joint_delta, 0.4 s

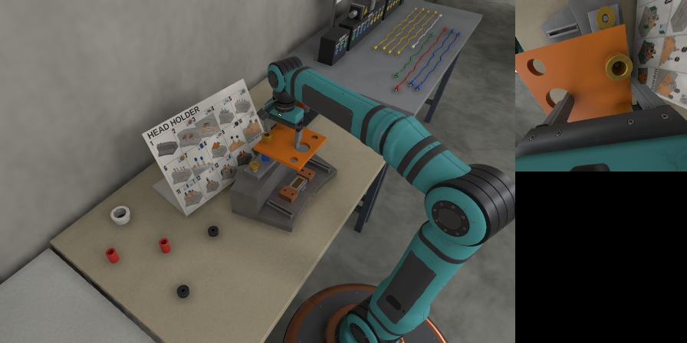R joints -13 -7 104 0 83 69, 569 115 211, 0 0 -100, 83 56 0, 97. Base. Camera -211 488 949, 65 -24 -72, -35 -94 1

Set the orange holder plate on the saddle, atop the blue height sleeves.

R499503524498476501490 B500500500
